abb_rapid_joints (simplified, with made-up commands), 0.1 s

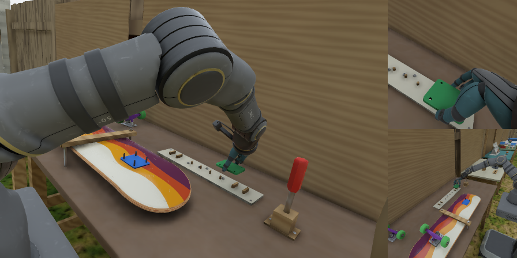R joints 36 57 45 77 -19 23 4, 651 13 89, 0 38 -93, 100 0 0, 35, tips 13 7 105, 13 71 106, 5 37 54. Torso joints 585. Base. Camera 68 -309 377, 73 62 -28, 67 -73 14
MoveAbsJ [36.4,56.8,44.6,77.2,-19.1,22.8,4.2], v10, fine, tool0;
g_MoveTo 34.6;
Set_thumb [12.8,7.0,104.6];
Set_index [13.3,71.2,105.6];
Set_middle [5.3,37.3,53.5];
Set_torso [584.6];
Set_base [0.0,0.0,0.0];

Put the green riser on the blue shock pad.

MoveAbsJ [39.2,43.7,45.9,93.9,-16.6,17.4,9.6], v800, fine, tool0;
g_MoveTo 19.4;
Set_thumb [13.4,15.8,104.4];
Set_index [13.8,62.8,105.4];
Set_middle [5.4,37.3,53.4];
Set_base [-0.1,0.1,0.0];
